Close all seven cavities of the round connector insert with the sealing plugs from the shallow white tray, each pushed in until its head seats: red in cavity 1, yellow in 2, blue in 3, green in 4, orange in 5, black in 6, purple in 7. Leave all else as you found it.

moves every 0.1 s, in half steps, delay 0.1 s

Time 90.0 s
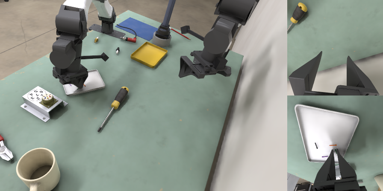C546 R458638384493600497572503431011 L555600374492599489593511535075

hold
hold
hold
R499502501503500500497
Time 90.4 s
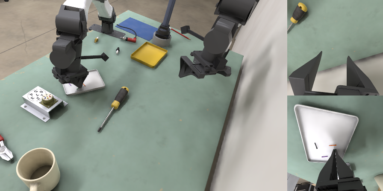C546 R458638384492600496573503431003 L555600374492599489593511535075

R499490501503504500500
R496486498501518501500
R495488494498534504506
R492492491498554507500
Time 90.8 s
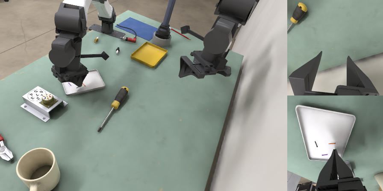C546 R458637384492600500569505428002 L555600374492599489593511534075

R491494490498562507500
R491496492498558507500
R492498491497542505500
R496510496499524501500
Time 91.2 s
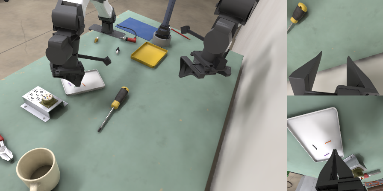C546 R457637383489599504538508408002 L555600374492599489593511534075

R498524504
R498526510
R499518508
hold
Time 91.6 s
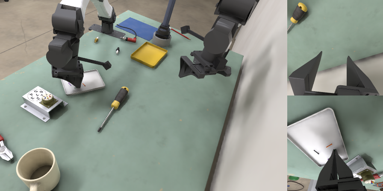C546 R456636381489599501528504404002 L555600374492599489593511535075

hold
R498518507506502500510
R498514504506500500507
hold
hold
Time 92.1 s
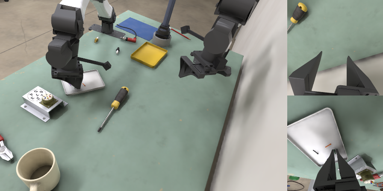C546 R456638383489599503528507404009 L555600374492599489593511535075

R497500503
R498490507
R500480503501500501500
R496482493496500501500
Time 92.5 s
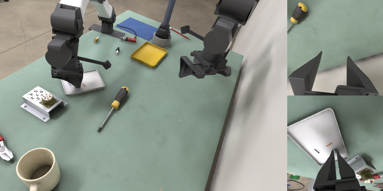C546 R457637384489599506529509405009 L555600374492599489593511535075

R492488485491496502500
R496484480487488503500
R491478478484474506500
R492490485488456511500
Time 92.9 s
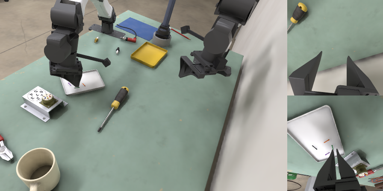C546 R456634381488599499533504406009 L555600374492599489593511535075

R497504497495434515500
R500498497497414521500
R500492500503398527500
R500490503508390533500
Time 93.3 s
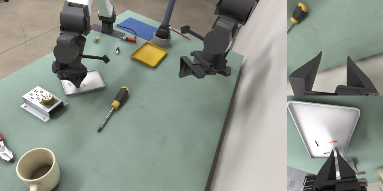C546 R455634379480597487573506432009 L555600374492599489593511535075

R499492508518388535500
R499496511525388537500
R498500510532388539500
R496506514540390539500
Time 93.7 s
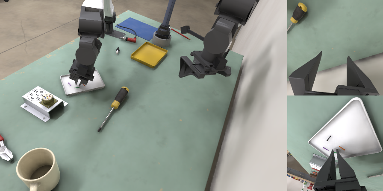C546 R455632379471593477595530502009 L555600374492599489593511535075

R496512517550390538500
R496518520556394536500
R499524520560398532500
R500532521564404527500
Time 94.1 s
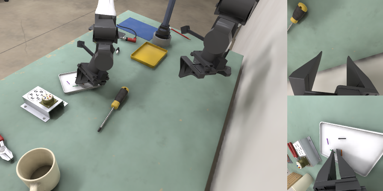C546 R454631379462589477555542572009 L555600374492599489593511535075

R501540523567412521500
R501550526567422518500
R500558530563434514500
R498564534559446506500
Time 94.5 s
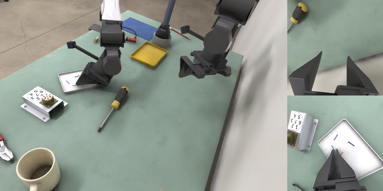C546 R454629377456588481497520598009 L555600374492599489593511535075

R496568535552462502500
R501566534541476498500
R505560527530488495500
hold
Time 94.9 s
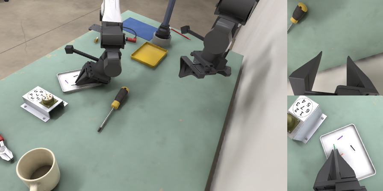C546 R453632379453587488472498596009 L555600374492599489593511534075

hold
R506546513
hold
hold
hold
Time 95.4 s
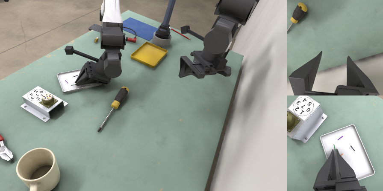C546 R453635382452587494472491596009 L555600374492599489593511535075

hold
hold
hold
hold
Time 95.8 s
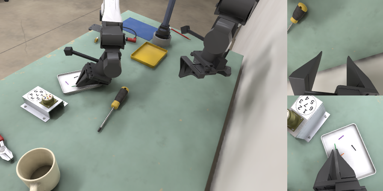C546 R453637383454589496472490595009 L555600374492599489593511535075

hold
R493508495502494493500
R483508499503490492500
R483506505503492495500
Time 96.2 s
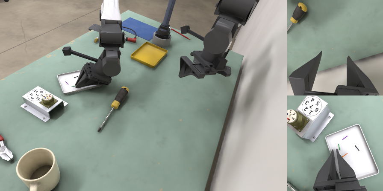C546 R453638382457590495469490595009 L555600374492599489593511534075

R491502505
R499498501
hold
hold
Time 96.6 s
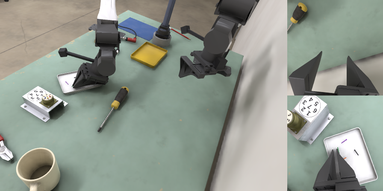C546 R451639383458590496467489594009 L554600374492599489593511534075

hold
R499488499
R499482499499502499500
R501484504499508496500
R501488510499510496500
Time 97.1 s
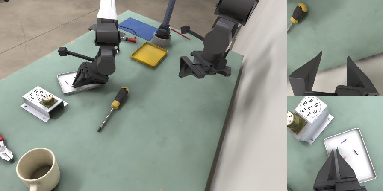C546 R451638384458591496468489594009 L555600374492599489593511535075

R499496508
R498504504
R499504501500500500500
R499502501
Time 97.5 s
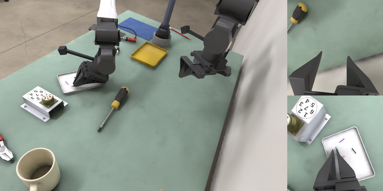C546 R451638385459591498471489595009 L555600374492599489593511535075

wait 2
R501504501497496503500
R505506503497492505500
R504510504498494504500
R505514503
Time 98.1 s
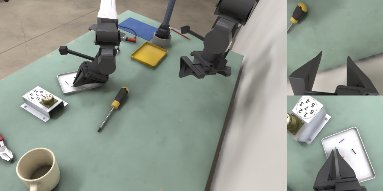C546 R451639385457590495469490594009 L555600374492599489593511535075

R504510502500498500500
hold
hold
R504508502503498497503
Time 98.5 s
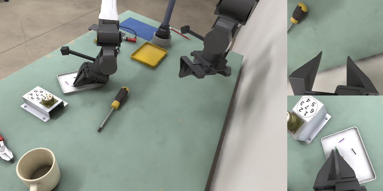C546 R451639385456590494468490594009 L555600374492599489593511535075

R504508502503498497503
R507508502500498497494
R507508502
hold
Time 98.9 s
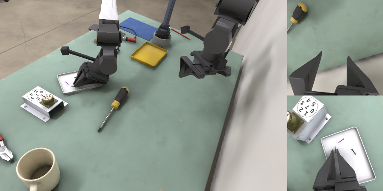C546 R451639385456589493467491594002 L555600374492599489593511535075

R504508504503500497500
R505508503
hold
hold
R501490499496504496497
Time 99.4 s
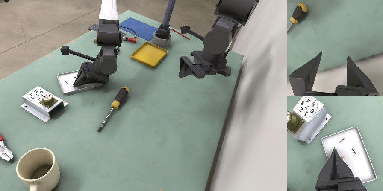C546 R451640385456589494467491594003 L555600374492599489593511535075

R499470493489512494500
R499452477470526487500
R491440460450542477506
R481436448434558462500
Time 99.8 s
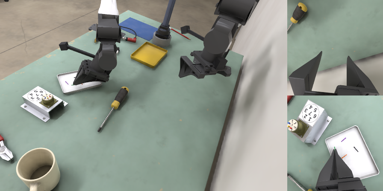C546 R451635383460591487479504598002 L555600374492599489593511535075

R474434437424570450500
R469438434421574441500
R470444436426572435500
R467450436432570426500
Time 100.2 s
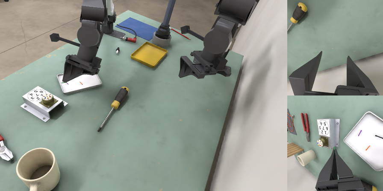C546 R446624371479588457533548581002 L555600374492599489593511535075

R467456436437568420500
R468466443445560420500
R472476450452552422500
R476488460463542428500
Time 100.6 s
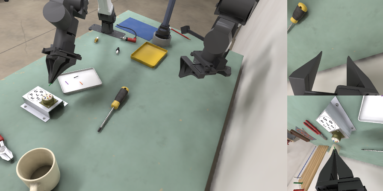C546 R441619360497572430586537535002 L555600374492599489593511535075

R481502469474534437500
R486520478485526447500
R491536487493518458500
R497544500500510470500
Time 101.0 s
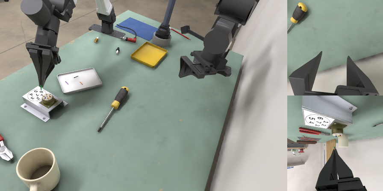C546 R437618354507558419599503510002 L555600374492599489593511535075

R502542509504506480500
R502528509504504489500
R500512503502502496500
hold
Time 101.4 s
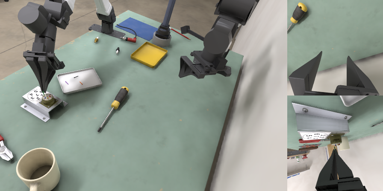C546 R438624355510558419599491506002 L555600374492599489593511535075

hold
R497510503
R497514503501502499500
R497514503503502500500
hold
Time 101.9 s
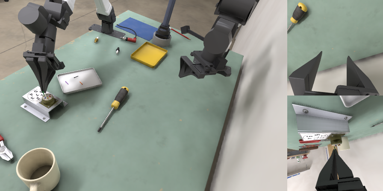C546 R438625355510558419599491506002 L555600374492599489593511535075

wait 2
R500506503
R501508504503498500500
R497512505
R498512504501500499500
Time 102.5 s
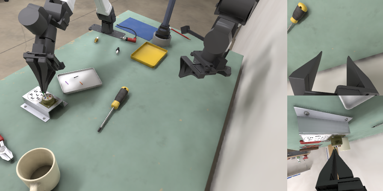C546 R437625355510559420599491506002 L555600374492599489593511535075

R498510504501502499500
hold
hold
R498514507
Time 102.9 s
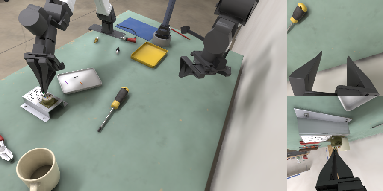C546 R438626355510558420599491506002 L555600374492599489593511535075

R498520507
R498522507
R499522508
R497520508
